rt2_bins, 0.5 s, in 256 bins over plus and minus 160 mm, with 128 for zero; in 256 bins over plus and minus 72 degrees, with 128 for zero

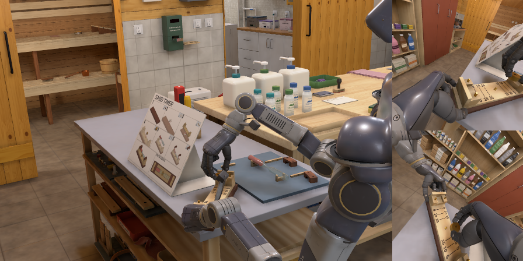R 590 -209 913, -1 0 -100, 60 80 -1, 18, tips 15 31 124, 24 64 126, 6 64 125, -10 43 56, -22 42 51. L 572 -71 826, 16 -75 -64, -98 -20 0, 35, tips 15 -13 124, 16 -80 126, 6 -45 63, -10 -43 56, -22 -42 51. Base. Camera -52 979 1494, 49 -82 -31, -86 -50 -5

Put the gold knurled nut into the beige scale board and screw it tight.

0 131 136 99 128 128 137 248 128 128 128 128 128 128 128 128 128 128 128 128 128 128 128 128 128 128 128 128 128 203 128 128 128 128 128 128 128 128 128 128 128 128 128 128 128 128 128 128
